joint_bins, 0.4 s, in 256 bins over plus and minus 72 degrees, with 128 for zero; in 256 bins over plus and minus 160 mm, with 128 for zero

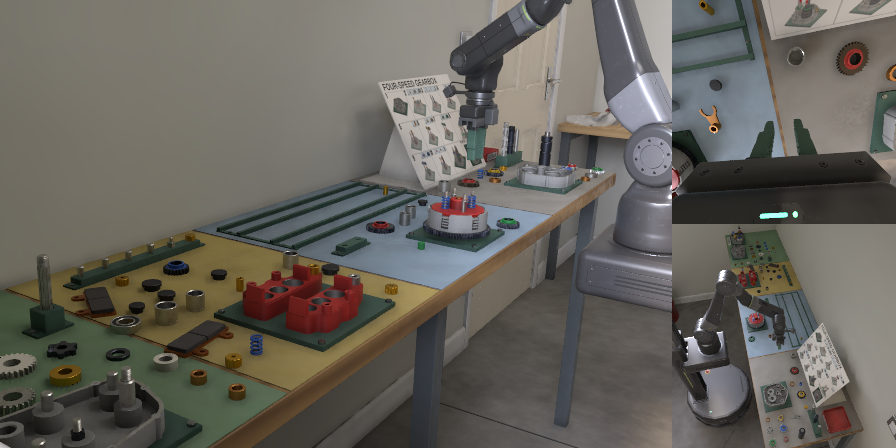R joints 13 35 89 0 57 -8, 509 -170 963, 0 0 -100, -9 -100 0, 28. Torso joints 465. Base. Camera -154 1511 1283, 51 -81 -27, -84 -54 3

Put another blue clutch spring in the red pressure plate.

143 140 107 128 137 139 64 128 128 128 128
